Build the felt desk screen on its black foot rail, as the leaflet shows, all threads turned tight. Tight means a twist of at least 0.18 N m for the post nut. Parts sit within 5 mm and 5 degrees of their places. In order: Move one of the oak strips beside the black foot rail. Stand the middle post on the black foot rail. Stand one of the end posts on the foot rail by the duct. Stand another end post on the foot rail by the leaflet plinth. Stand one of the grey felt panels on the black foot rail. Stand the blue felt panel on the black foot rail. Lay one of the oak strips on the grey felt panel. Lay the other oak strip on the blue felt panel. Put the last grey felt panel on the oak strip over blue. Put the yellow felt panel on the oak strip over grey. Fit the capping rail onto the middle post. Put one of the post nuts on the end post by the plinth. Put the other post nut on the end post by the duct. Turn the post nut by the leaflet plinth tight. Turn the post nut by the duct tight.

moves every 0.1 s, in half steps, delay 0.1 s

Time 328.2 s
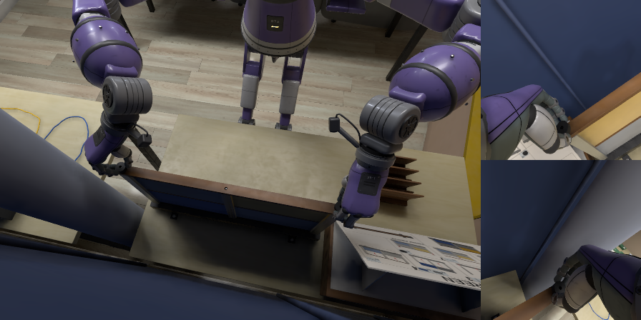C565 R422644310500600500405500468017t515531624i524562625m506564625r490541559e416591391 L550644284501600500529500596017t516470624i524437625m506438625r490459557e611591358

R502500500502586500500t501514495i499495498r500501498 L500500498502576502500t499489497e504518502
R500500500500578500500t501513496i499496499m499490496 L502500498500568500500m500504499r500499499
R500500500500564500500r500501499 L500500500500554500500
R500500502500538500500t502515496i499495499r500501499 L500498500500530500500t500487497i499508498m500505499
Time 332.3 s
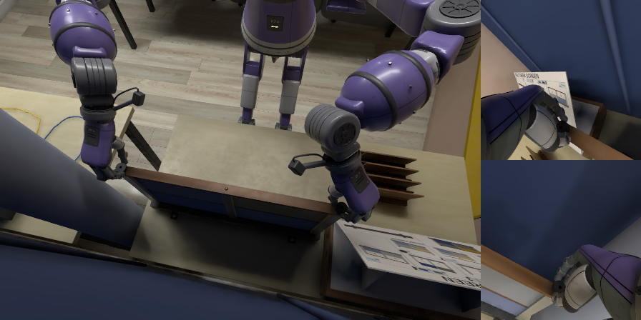C565 R422644310500600500463500407016t515532623i524564624m506563625r490540563e406593405 L549644284500600500438500579017t517468624i524436625m506436624r490460561e593587350

R502500498500586500500t503520493i498490498m500488496r500501497 L502498500500600502500t499483494i498510497m499508497
R500500498500586502500t502517494i498492498m500490496 L502500500500596500500t499484494r500499497
R500500500500588500500t502513496i499495498m500492497r500501497 L502500500500594500500t499485495i499509497m500507497
R502500500502588500500t501512496i499495498m500493497e559496435 L502498498500592502500t499486496m501506498e532516518
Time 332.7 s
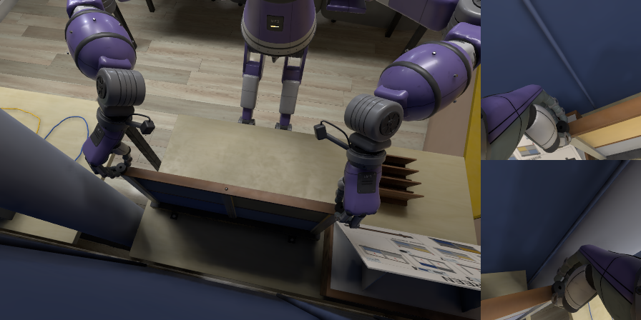C565 R422644310500600500416500446017t515532624i524563625m506563625r490541559e413591394 L549644284501600501505499600017t516469624i524436625m505437625r490459558e609589356

R502500500502588500500t501510498i499496499m500494498r500501498 L502498498500584502500r500499499
R502500498500584500500t501510497 L502498496500576502500t498485495
R502500500500576500500t502513497i499494499m499492497r500501499 L502498496500566502500
R500500500502564500500t502510497i499496499m500493497r500501499 L500498498500552502500t498486496i498507498r500499499
